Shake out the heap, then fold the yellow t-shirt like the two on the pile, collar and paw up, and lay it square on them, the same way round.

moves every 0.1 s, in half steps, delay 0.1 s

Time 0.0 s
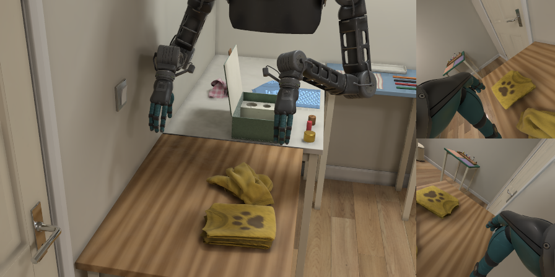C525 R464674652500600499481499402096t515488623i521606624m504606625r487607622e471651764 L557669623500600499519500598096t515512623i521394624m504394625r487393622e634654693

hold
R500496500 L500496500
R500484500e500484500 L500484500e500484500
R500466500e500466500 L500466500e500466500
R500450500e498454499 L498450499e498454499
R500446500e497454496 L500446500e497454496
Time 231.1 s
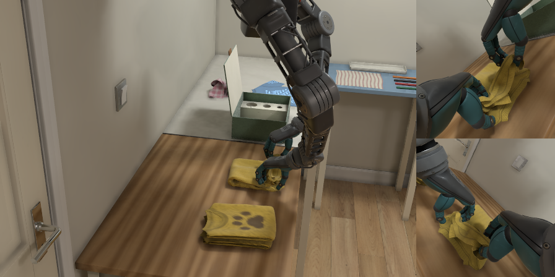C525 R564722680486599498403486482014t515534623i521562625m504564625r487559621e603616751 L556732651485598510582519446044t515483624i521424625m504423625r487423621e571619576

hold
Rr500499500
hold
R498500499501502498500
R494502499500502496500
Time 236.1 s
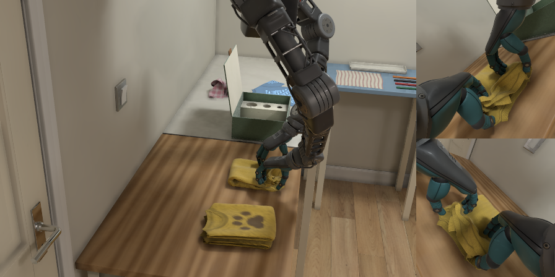C525 R562730681499600500402499482053t515513624i521581625m504581625r487580621e603618747 L556732650485598510582518446044t515483624i521424625m504424625r487423621e571619576

R498506499495500518500t502527494i499485498m500492498r500497500
R500506500496500516500t501521496i499487498m500492499r500496500 L500500500498500499500
Rt501508499i500492499m500493500r500493500
R500502500500500504500t500497502i500498501m500495501r500492500
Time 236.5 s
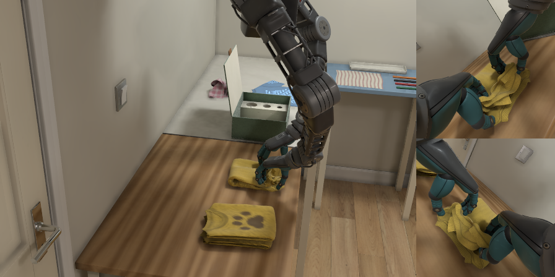C525 R561731681486599497403486482016t516538620i520567623m504573624r487575621e599621748 L556732651486599509582517446044t515483624i521424625m504424625r487423621e571619576

Rt499494503r500492500
Rt499494502m500498500r500494500
Rm500498500r500495500
Rt499496501
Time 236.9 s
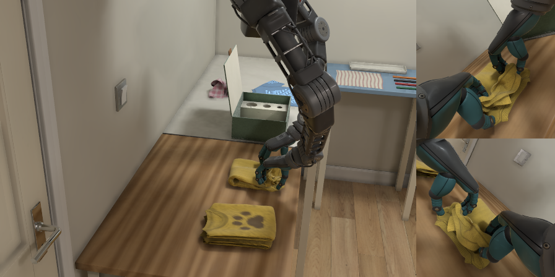C525 R561731681485599497403485482019t516533623i520566625m504569625r487566621e599621747 L556732651486599509582517446044t515483624i521424625m504424625r487423621e571619576

R500502500i501501500 L500504500
R500504500t500497501 L500506500
R500506500r500499500 L499506502
Rt500497501i500501501 L498506499m500500501
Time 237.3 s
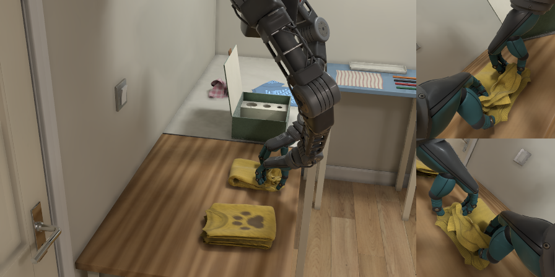C525 R561732681485599497403485482021t515531623i521566625m504568625r487564621e599621747 L556732651486599509582517446044t515482624i521424625m504424625r487423621e571619576

R500504500 Lt501501501
Lm501500501
Rr500499500 L498504499
R500504500
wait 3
Lt502502500
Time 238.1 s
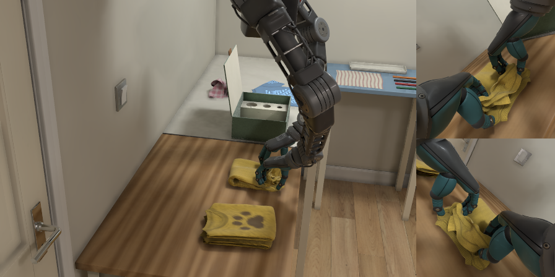C525 R561732681485599497403485482021t515531623i521566625m504568625r487562622e599621747 L556732651486599509582516446043t514482624i521424625m505424626r487423621e572619576

R499504502500500496500m500500501 Lm500500499
R497502501502500485500t500496501i500502500r500502500
R496500503505498475500t500494501i500503500m500501501r500506500 Lt502502501
R495498502506498469500r500507500 Lm499500500
R496496503506500469500t500495500i500503500m500502500
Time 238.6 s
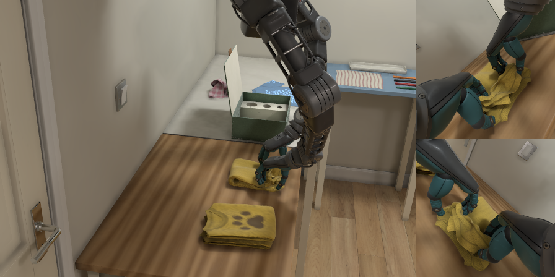C525 R561732681497600499402497481025t515527624i521567625m504568625r487566622e603618746 L556732651486599509582516446044t515482624i521424625m504424625r487423621e571619576

R497496501506500473500i500503501
R501498503503500481500t500496500i500506501m500504500r500504500
R503500502501500489500t500497500m500504500
R507500504t500496500i500508500m500506500r500505500 Lm500500501
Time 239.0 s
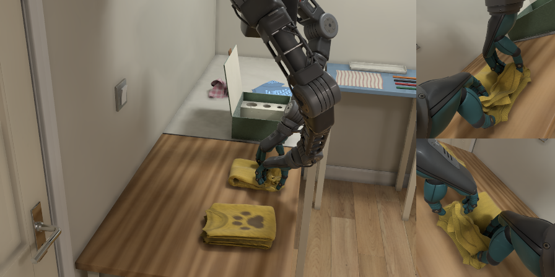C525 R561731681512599502402512481031t515524624i521569625m504570625r487570622e605616743 L556732651486599509582516446043t515482625i521424625m504424625r487423621e572619576

Ri500508500m500505500
R507502504t500496500i500509500m501506500r500504500
R505502503499500502500i500507500 Lt502503500
R507504504499500506500i500506500
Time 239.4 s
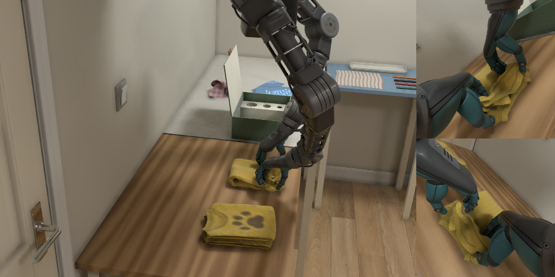C525 R562730681514599502403514482043t515519624i521577625m504577625r487576622e606615743 L556732651486599509582516446043t515482625i521424625m504424626r487423621e572619576

R505506503499500513500
R503506502497500517500i500503500
R503508502496500520500t501503500i500501500r500497500
R503508502496500523500t501509499i500496500m499498500 Lt502503500m501500500
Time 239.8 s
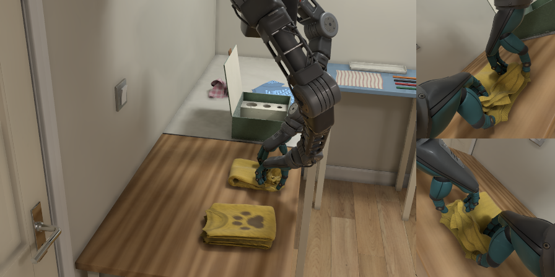C525 R563731681504600500402504481047t515518624i521580625m505579625r487577622e604617745 L556732651486599509582516446044t515482624i521424625m504424626r487423621e571619576

R504508500496500523500t501514498i500492500m499496500
R504508500497500519500t501515497i500491499m500496499 Lm501500499
R503506502496500516500t500508499m500496500r500497500
R503506502498500512500t500501500r500496500
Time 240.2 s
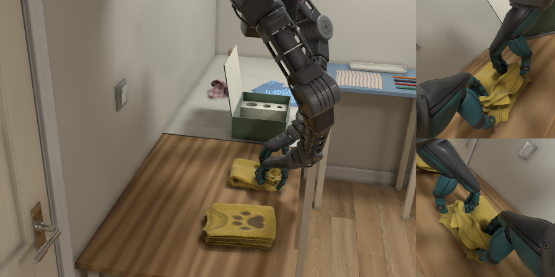C525 R563732681491600498402490482030t516530623i521574625m504576625r487574622e601619746 L556732651486599509582516446044t515483624i521424625m505424625r487423621e571619576

Rt500496501i500499500r500496500 Lm499500500
R502502501t500496501m500498500r500497500
R503502502500500500500t500496501m500499500
Rt499496501
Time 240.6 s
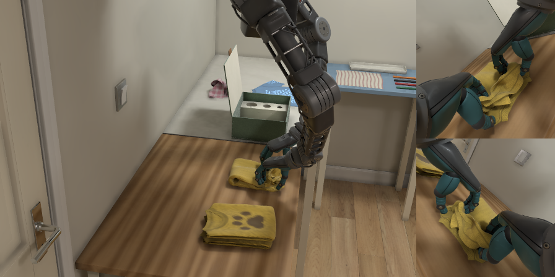C525 R563732681485599497403485482027t516530623i521571625m504573625r487570622e600621746 L556732651486599509582516446044t515483624i521424625m504424625r487423621e571619576

Ri500501500r500499500 Lt501502501
Rt499496501 Lm500499501
R501500503t500496501
R501496503i500501501m500500501
R501494503t500496501
